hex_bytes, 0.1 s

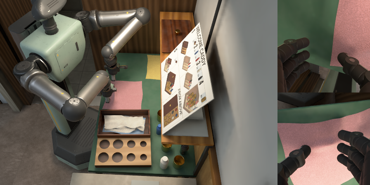R -190 1200 932, 1 93 36, 5 -36 93, 44, tips 0 -31 144, 23 32 147, 0 30 147, -23 30 147. L -166 1195 1105, 1 94 35, -5 35 -94, 46, tips 0 33 145, 23 -32 146, 0 -31 146, -23 -31 147. Base. Camera 2065, 0 78 62, 100 0 0

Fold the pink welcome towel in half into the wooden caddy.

8048158048277F87FD9F68008008008008008008008008008008008008828297D37C57F28109FB800800800800800800800800800800800800800800800
